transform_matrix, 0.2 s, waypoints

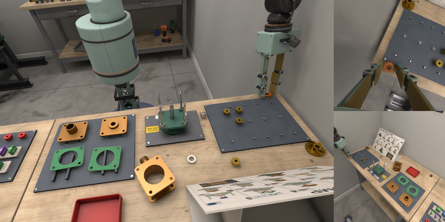R 713 -503 28, 2 -27 -96, -97 -25 5, 49. Camera 234 -1087 563, 4 70 -71, 99 -12 -7
matrix: 0.249 -0.968 0.018 0.713 -0.931 -0.245 -0.269 -0.503 0.265 0.050 -0.963 0.028; gripper: 0.049

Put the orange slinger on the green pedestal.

matrix: 0.249 -0.968 0.024 0.713 -0.931 -0.246 -0.270 -0.503 0.267 0.044 -0.963 0.024
